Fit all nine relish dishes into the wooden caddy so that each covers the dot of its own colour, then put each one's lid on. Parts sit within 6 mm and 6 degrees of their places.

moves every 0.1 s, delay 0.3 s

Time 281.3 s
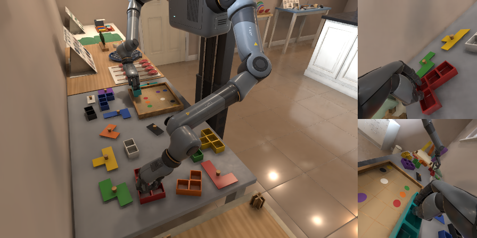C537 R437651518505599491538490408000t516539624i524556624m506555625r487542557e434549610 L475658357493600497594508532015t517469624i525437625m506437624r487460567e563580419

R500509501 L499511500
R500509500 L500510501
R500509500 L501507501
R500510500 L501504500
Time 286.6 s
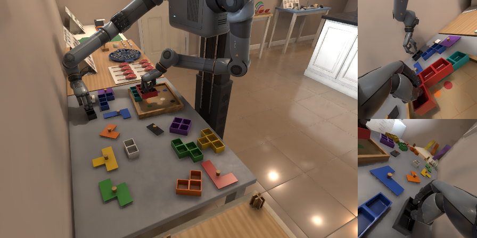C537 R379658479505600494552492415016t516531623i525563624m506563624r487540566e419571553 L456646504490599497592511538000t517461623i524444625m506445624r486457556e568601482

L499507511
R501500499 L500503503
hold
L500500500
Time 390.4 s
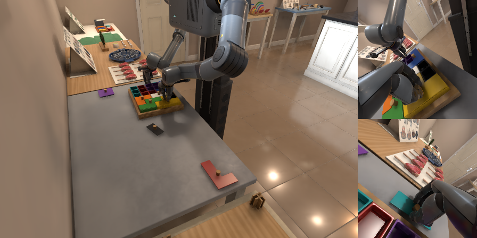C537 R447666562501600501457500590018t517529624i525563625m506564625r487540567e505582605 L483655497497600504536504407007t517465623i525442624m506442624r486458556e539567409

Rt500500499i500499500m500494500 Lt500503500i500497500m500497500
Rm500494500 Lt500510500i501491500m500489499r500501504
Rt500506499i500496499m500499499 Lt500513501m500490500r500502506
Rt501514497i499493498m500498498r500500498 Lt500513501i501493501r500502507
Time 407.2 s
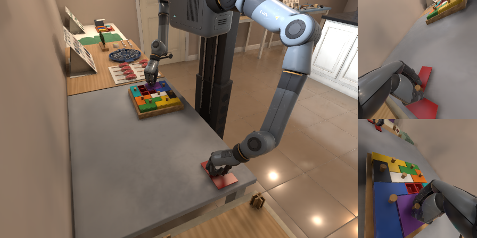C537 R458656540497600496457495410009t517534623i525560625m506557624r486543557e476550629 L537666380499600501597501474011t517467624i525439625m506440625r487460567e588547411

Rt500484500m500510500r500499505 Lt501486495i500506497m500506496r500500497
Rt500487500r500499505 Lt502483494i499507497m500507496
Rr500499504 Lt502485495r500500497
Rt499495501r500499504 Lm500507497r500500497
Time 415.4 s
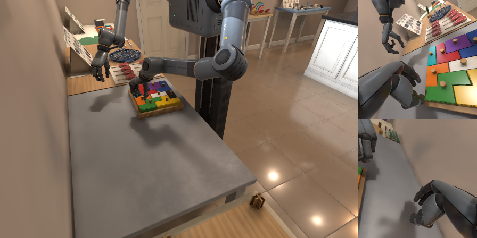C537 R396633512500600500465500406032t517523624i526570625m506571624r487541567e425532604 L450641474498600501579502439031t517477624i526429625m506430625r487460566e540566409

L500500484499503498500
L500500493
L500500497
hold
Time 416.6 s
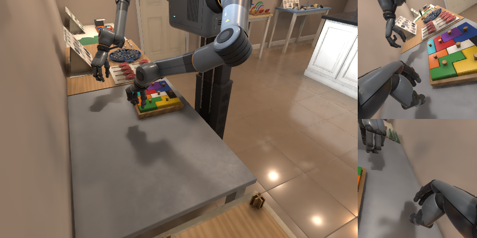C537 R396633512500600500465500406032t517523624i526570625m506571624r487541567e425532604 L451641461500600500574500433031t517477624i526429625m506430625r487460566e538555403

hold
hold
hold
hold
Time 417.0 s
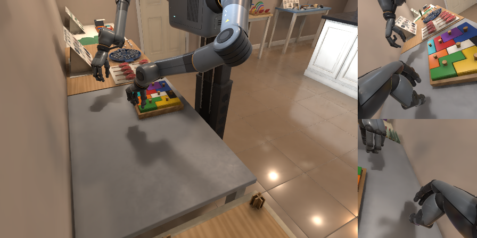C537 R396633512500600500465500406032t517523624i526570625m506571624r487541567e425532604 L451641461500600500574500433031t517477624i526429625m506430625r487460566e538555403

done
